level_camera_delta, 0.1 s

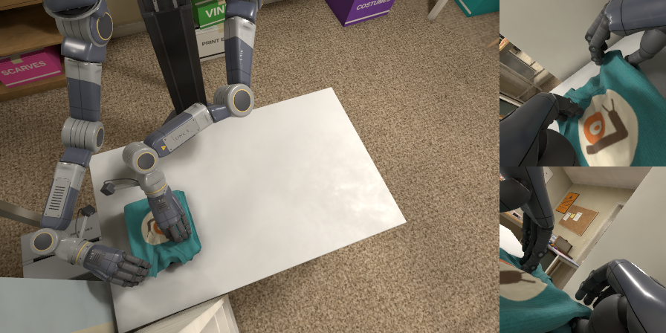R -253 847 51, 67 71 -21, 67 -71 -22, 21, tips 15 30 124, 21 65 125, 4 66 125, -13 65 121, -27 67 109. L -198 857 176, 1 100 0, -42 0 91, 96, tips 16 8 122, 21 -101 125, 4 -106 125, -13 -107 122, -28 -105 102. Base. Camera 922, 4 92 38, 100 -4 0

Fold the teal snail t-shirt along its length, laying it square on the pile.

R502500492499502500505t500497501i500502500m500502500r500502500l500502500 L500501500500500500497t500500500i500504501m500500500l500500500 B500500500
